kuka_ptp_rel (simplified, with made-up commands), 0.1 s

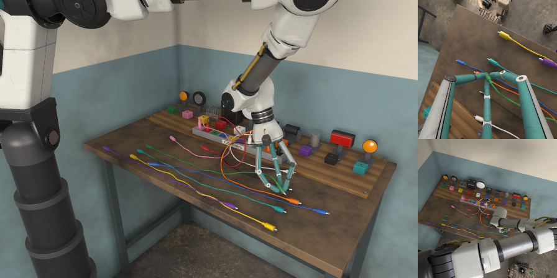R joints 21 98 -77 122 52 -60 -14, 200 -607 56, -18 -30 -94, 47 81 -35, 9, tips 0 -11 198, 10 6 199, -8 4 198. Torso joints 496. Base. Camera -589 -516 608, 88 13 -46, 14 -99 -1

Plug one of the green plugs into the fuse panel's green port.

PTP_REL {A1 1.19, A2 0.92, A3 1.19, A4 1.02, A5 2.46, A6 -0.01, A7 -2.55}
GRIP(8.3)
